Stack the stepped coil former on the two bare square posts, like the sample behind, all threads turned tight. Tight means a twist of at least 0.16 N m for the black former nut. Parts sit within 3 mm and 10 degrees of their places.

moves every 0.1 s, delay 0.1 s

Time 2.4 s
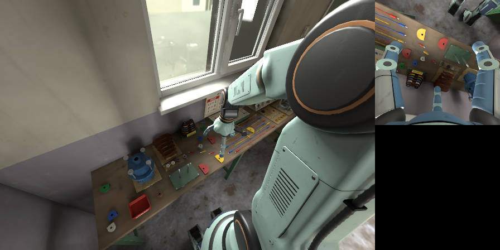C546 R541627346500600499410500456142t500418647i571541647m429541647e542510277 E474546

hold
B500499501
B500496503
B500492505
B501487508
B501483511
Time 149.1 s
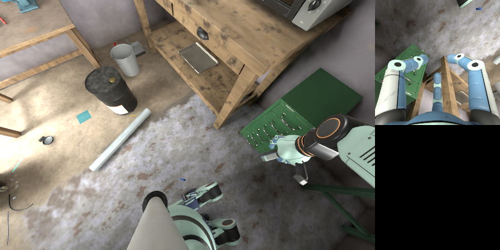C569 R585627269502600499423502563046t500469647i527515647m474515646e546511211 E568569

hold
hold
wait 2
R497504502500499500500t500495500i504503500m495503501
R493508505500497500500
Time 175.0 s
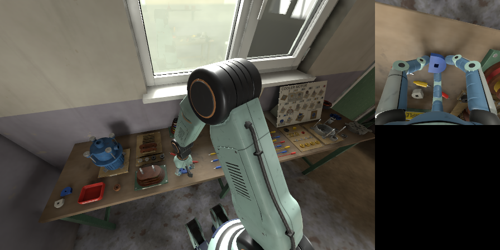C546 R495674330500600500401500510036t500474647i523513647m478513648e517531303 E474546

Rt500516493i480488490m520488489
R500499500i481489490m519489490
R500496500
R498491500m518490491
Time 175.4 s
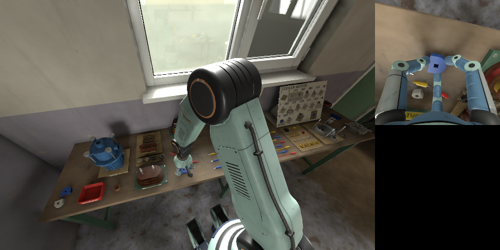C546 R495673330500600500401500510033t500475646i521513646m479511646e517531303 E474546

R492482498i482489491
R485473496
R476466494
R468462492
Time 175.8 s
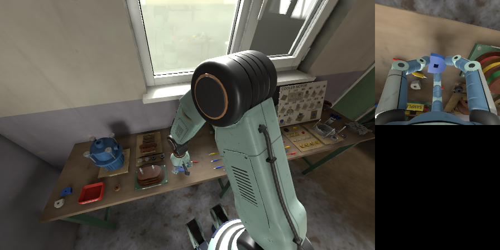C546 R490664329500600500401500510033t500475646i521513646m479511646e518526297 E474546

R464461492
R463462492
R461464491
R459467490
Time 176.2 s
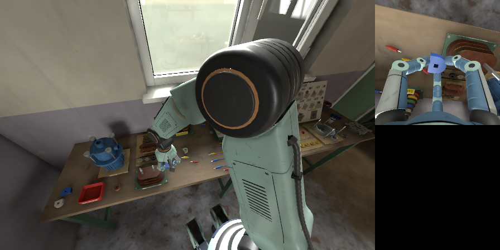C546 R474647326500600500401500510033t500475646i521513646m479511646e520521288 E474546

R457474490i483488491m519491491
R455481490499501500500
R454492490
R457502490
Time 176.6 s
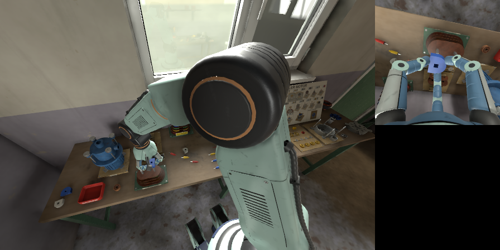C546 R455637321501600500401501511033t500475646i521512646m480512646e515521285 E474546

R468507493500500501500
R480507496
R491505498
hold
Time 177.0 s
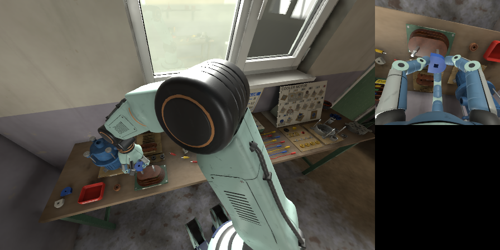C546 R443639318501600500401501511033t500475646i521512646m480512646e506526286 E474546

R500501500
hold
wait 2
R500502501500499500500
R500504501499498500500
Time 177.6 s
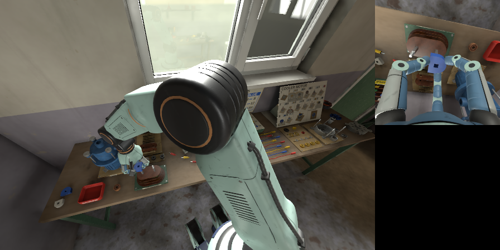C546 R442640318500600500401500511033t500475646i521512646m480512646e506526286 E474546

R500505501499498500500
R500507501499498500500
R500507501
R500507500
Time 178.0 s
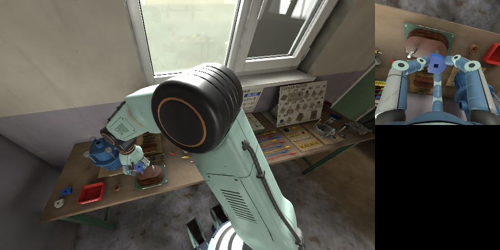C546 R442643319500600498400500508033t500475646i521512646m480512646e505527287 E474546

R500508500
R499511500
R500513500
R500516500
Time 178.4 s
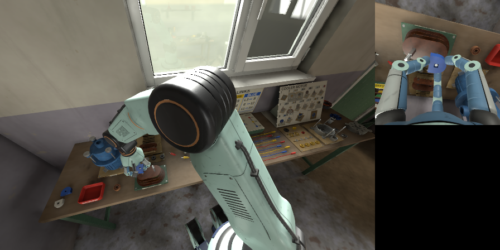C546 R442647319500600498400500508033t500475646i521512646m480512646e503529288 E474546

R500519500
R500521500
R500516500m517492492
R500509500
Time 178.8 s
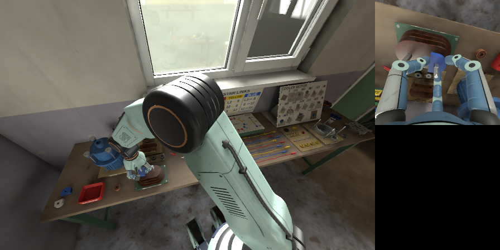C546 R442655318500600498400501508032t500475646i522512646m481511646e500532290 E474546

R500504500
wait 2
Rt500511496i487491494m512495495
Rt500503499i496497499m504498499
Rt500499500i501501500m499501500
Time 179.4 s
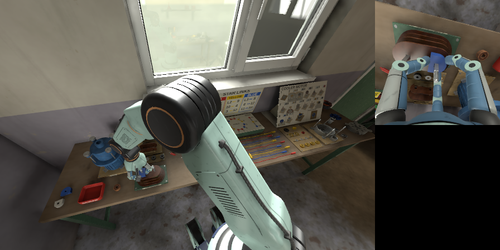C546 R442657319500600498400500508032t500475646i522512646m481511646e499533291 E474546

Rt500497500i502502500m497502500
Rt500496500i503502500m496502500
hold
Ri502501500m498501500
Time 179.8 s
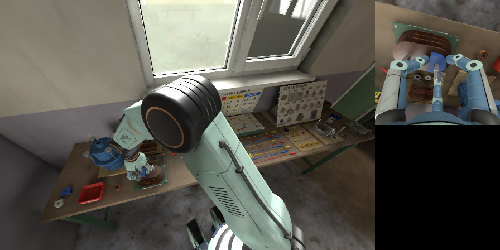C546 R442656319500600498400500508038t500472646i524514647m478513646e499533291 E474546

Ri502501500
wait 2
R500493500
R500485500500499500500
R498475498500497500500m498501500
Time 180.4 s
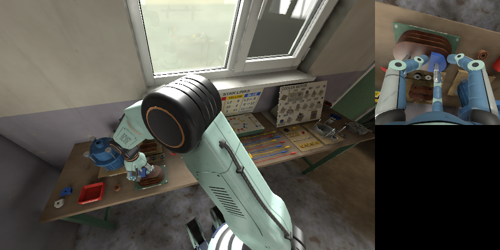C546 R442655319500600498400500508043t500470646i527515647m476514646e500533290 E474546

R494468496500494500500t500495500i504502500m493504500
R485470493500487500500
R476478489500479500500t500495500
R467491485500471500500
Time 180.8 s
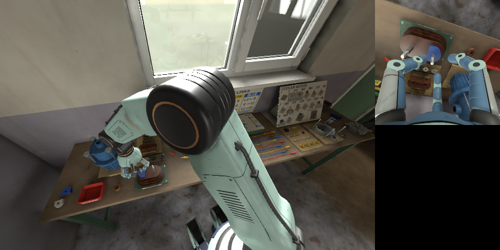C546 R439643317500600499400500497051t500467646i529517647m472516646e502529287 E474546

R462503482501467500500
R460511481501466501500
R460514481500465501500
R459515481500465501500
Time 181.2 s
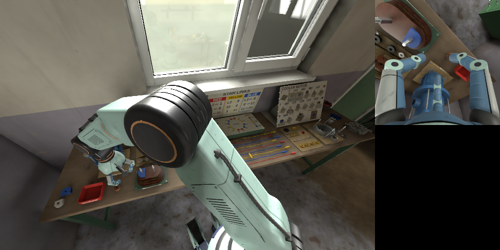C546 R423643309500600499413500451055t500465646i531517647m469518646e494534285 E474546

R460517481501465500500
R464518483501467500500
R470518485500471501500
R479514490500479501500
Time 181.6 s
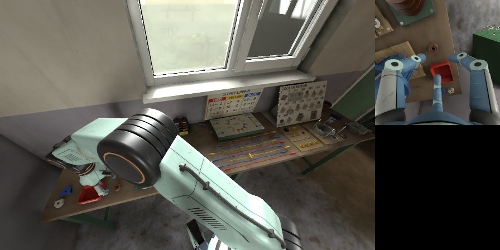C546 R406650301501600500449501414055t500465646i531517647m469518646e481546282 E474546

R487510494500487501500
R494505497500494501500
hold
hold
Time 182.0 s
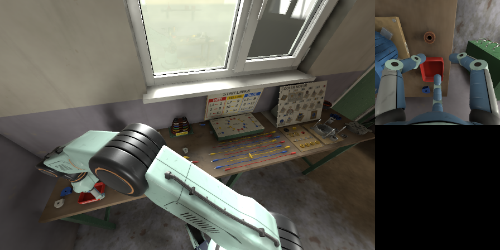C546 R400655298500600500470500405055t500465646i531517647m469518646e476552281 E474546

hold
B501504500
B503510500
B506516500
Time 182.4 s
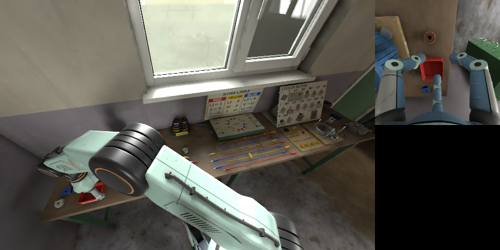C546 R399655298500600500470500405055t500465646i531517647m469518646e475552281 E474546

B509522500
B511527500
B512531500
B512533499
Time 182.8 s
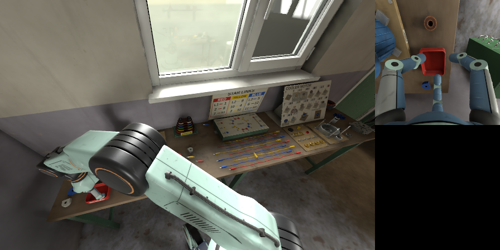C546 R399655298500600500470500405055t500465646i531517647m469518646e475552281 E474546

B513534499
B513533500
B512531500
B510527500
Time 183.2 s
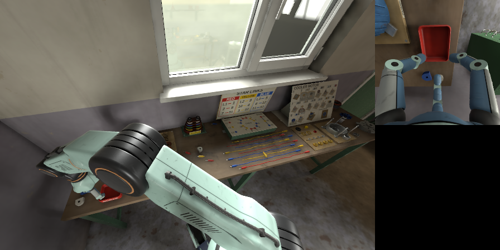C546 R400655298500600500470500405055t500465646i531517647m469518646e476552281 E474546

B508523500
B506517500
B504510500
B502504500
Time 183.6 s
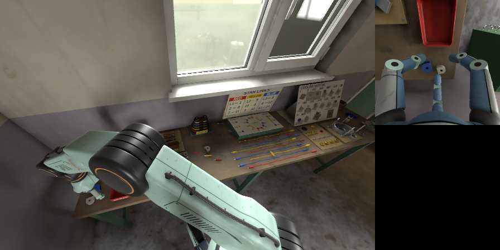C546 R400655298500600500470500405055t500465646i531517647m469518646e476552281 E474546

hold
hold
hold
hold
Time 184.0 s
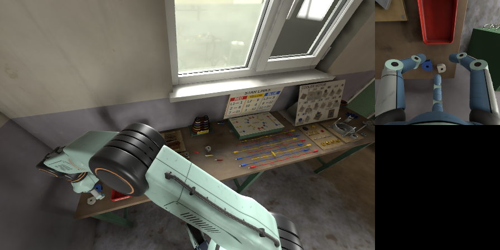C546 R400655298500600500470500405055t500465646i531517647m469518646e475552281 E474546

R494501502
R487503504
R477509507
R469515509
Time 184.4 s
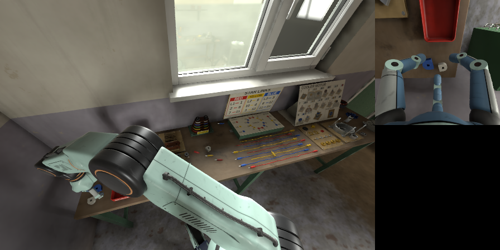C546 R397655299500600500470500405055t500465646i531517647m469518646e474555281 E474546

R469519510
R473520509
R482516506
R490511503
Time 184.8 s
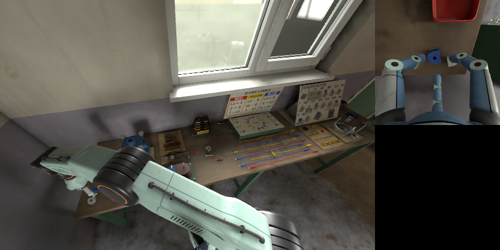C546 R384663303501600500470500405055t500465646i531517647m469518646e465575281 E474546

R496505501
R499502500
R499500500
R499500500500499500500
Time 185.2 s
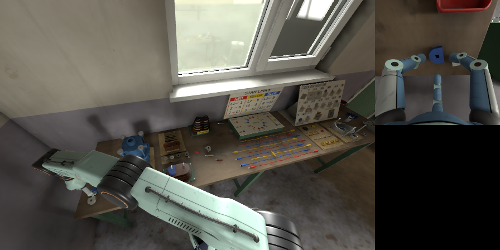C546 R382666304500600500470500405055t500465646i531517647m469518646e463582281 E474546

R500500500
hold
hold
hold
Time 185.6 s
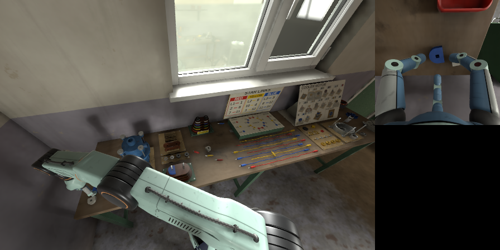C546 R382666304500600500471500404055t500465646i531517647m469518646e463582281 E474546

R501506501
R502512502500499500500
R503516502500498500500
R502517502500498500500t500505500i495498500m504498500
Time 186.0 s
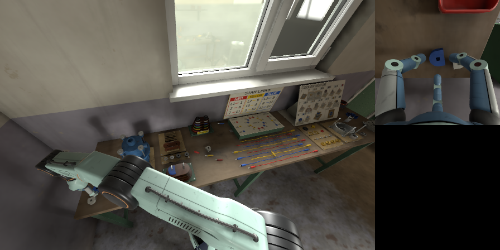C546 R382669304500600500472500404055t500465646i531517647m469518646e463583281 E474546

R501514502
R500508501t500505500i495498500
R500503500t500505500i495497500m504498500
Rt500505500i496497500m504498500
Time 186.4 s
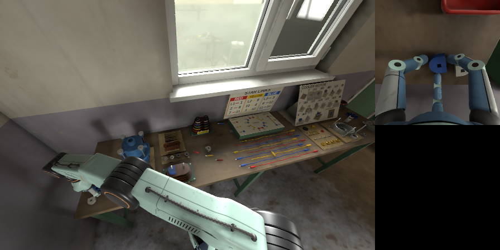C546 R383674305500600500473500404045t500470646i526515647m473516646e463585282 E474546

Rt500505500i496497500
Rt500505500i495497500m504498500
Rt500502500i498499500m503498500
Rt500499500i500500499m501499501
Rt500506498i492495497m506496498
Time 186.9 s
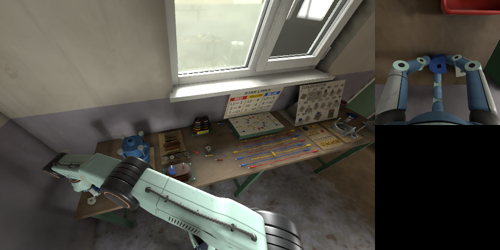C546 R383674304500600500473500404037t500475647i523513647m477514647e463585282 E474546

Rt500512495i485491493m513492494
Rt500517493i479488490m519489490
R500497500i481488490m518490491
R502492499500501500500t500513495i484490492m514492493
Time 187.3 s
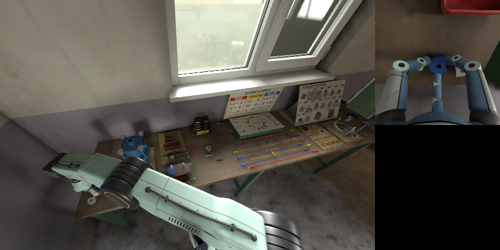C546 R383674304500600500473500404033t500476646i521513646m478512646e463585282 E474546

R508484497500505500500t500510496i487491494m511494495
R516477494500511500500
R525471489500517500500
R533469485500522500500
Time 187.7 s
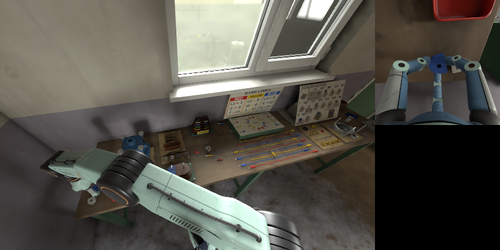C546 R386668303500600500465500406033t500476646i521513646m479512646e466575282 E474546

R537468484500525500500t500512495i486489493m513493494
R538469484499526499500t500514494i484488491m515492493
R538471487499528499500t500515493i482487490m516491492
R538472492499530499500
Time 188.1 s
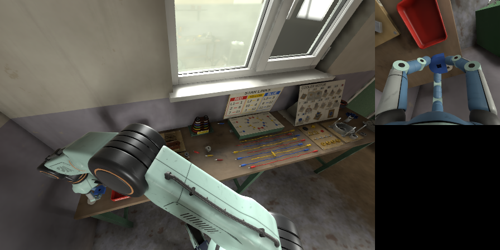C546 R402654297499600500434500425033t500476646i521513646m479512645e477550280 E474546

R536476499499533499500
R535479505499535499500t500515494
R534481508500536499500
R534481508500537499500
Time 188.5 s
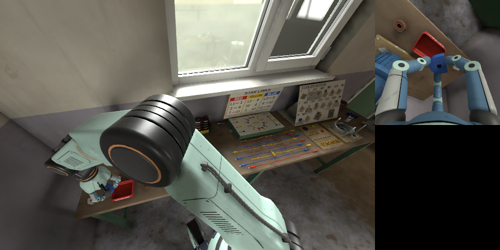C546 R418643296499600500406499465033t500476646i521513646m479512645e491534279 E474546

R535481509499537500500
R535482510499536500500
R534485514500531499500
R533490520500523499500i482486491
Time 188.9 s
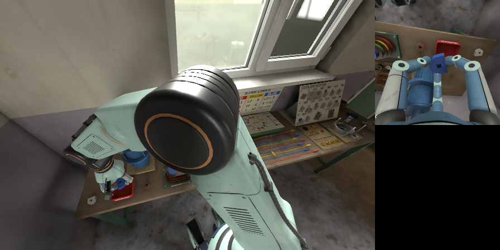C546 R433635300499600500402499521033t500476646i521513646m479512645e504524279 E474546

R533496529500514499500
R532501535500506499500
R530503537500502500500
R527503535
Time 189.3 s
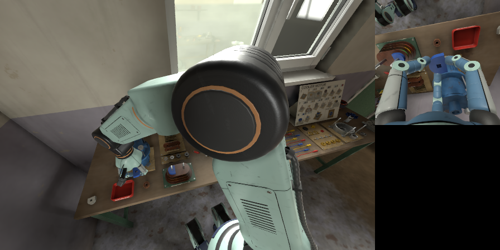C546 R448633312500600500410500543033t500476646i521512647m479512645e513520281 E474546

R521503526
R513502516
R506501507i482486490m515491493
hold
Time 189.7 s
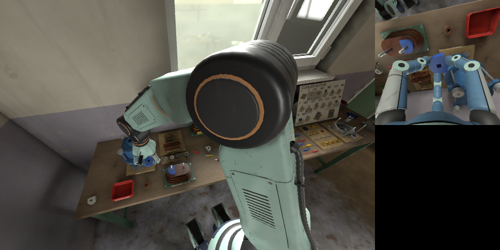C546 R457634323499600500410500544033t500476646i521512647m479512645e517520284 E474546

hold
hold
B499498500
B497493500
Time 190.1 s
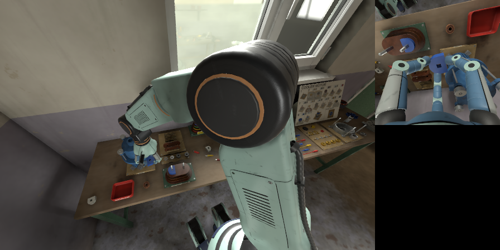C546 R458634324500600500410500544033t500476646i521512647m479512645e517520284 E474546

B494487500
B491481500
B489475499
B487471499
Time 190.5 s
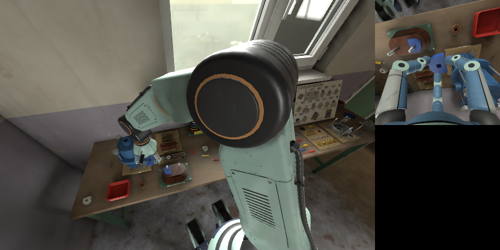C546 R458634324500600500410500544033t500476646i521512647m479512645e516520284 E474546

B486468499
B485467499
B485467499
Ri482485489 B486468500
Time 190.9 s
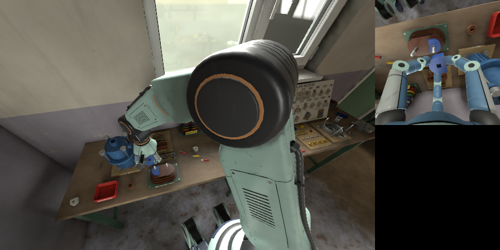C546 R457634324500600500410500544033t500476646i521512647m479512645e515520284 E474546

B488471500
B489476500
B491481499
R499500500 B494487499
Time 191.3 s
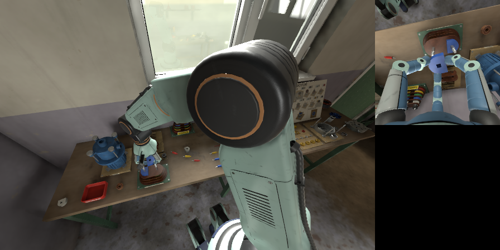C546 R457634323500600500410500544033t500476646i522511646m480512645e515520284 E474546

B498494500
Ri482486490m513491494
hold
hold
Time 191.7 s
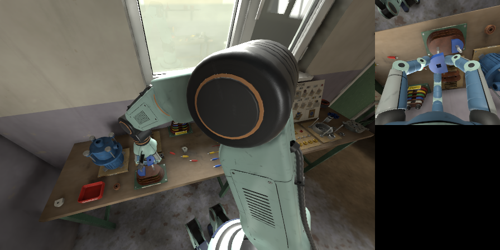C546 R458634324500600500410500544033t500476646i522511646m480512645e517520284 E474546

hold
hold
hold
R500505499
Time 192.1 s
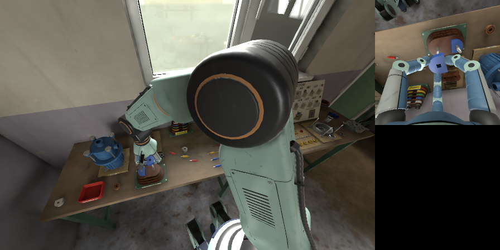C546 R457634324500600500410500544033t500476646i522511646m480512645e517520284 E474546

R500509499
R500512499
R500512499
R500508500
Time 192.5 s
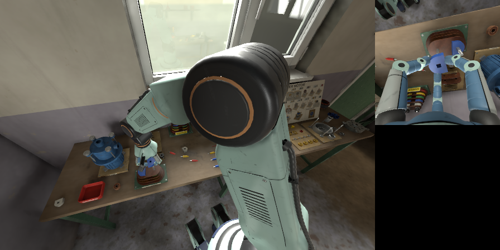C546 R457638323500600500410500544033t500476646i522511646m480512645e515521285 E474546

R500504500
hold
hold
hold
R500501501499502499500t501516493m512490494
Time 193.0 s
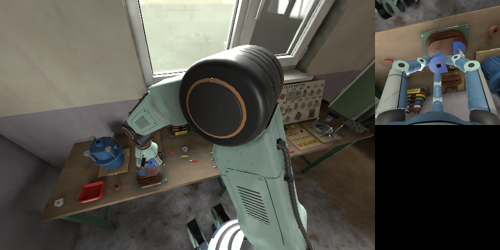C546 R457640323500600500410500544033t500476646i522511646m480512645e514522286 E474546

R500502501498504499500
R501504501498506500500
R501505502497507500500
R501505502498505500500
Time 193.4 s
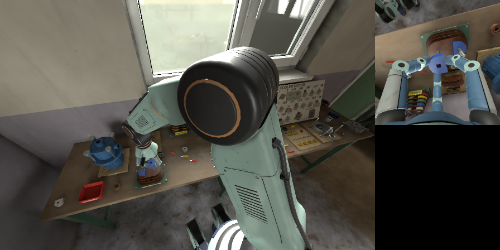C546 R458641323500600498412501548033t500475646i521511646m479512645e514523287 E474546

R500505501499502500500
R500506500
R500507500
R500509500
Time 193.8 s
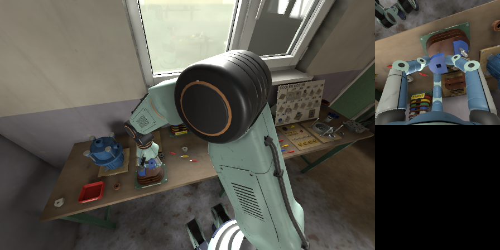C546 R458643324500600496415503552033t500475646i521511646m479512645e512524288 E474546

R500511500
R500513500
R500515500
R500519500
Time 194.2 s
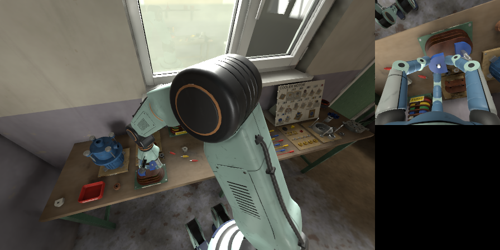C546 R458648324500600496415503552033t500475646i521511646m479512645e510526290 E474546

R500520500t501516493i482486489m512491495
R500515500
R500508500
hold
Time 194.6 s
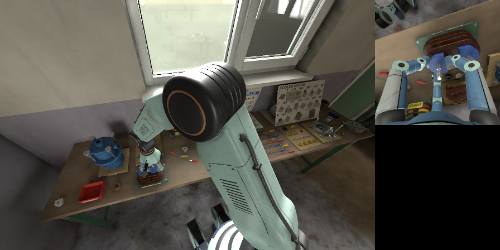C546 R458656324501600495415503552033t500475646i521511646m479512646e507529293 E474546

R500501500
R500501500500501500500
hold
hold
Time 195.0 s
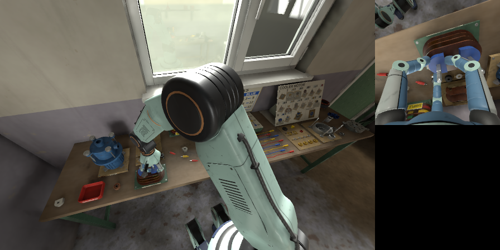C546 R458656324500600496415503553033t500475646i521511646m479511646e507529293 E474546

Rt501513495i487489493m509494496
R500500500t500504499i495496498m503498499
Rt500499500i501500500m499500500
Rt500497500i502501500m497501500
Rt500496500i504502500m496502500
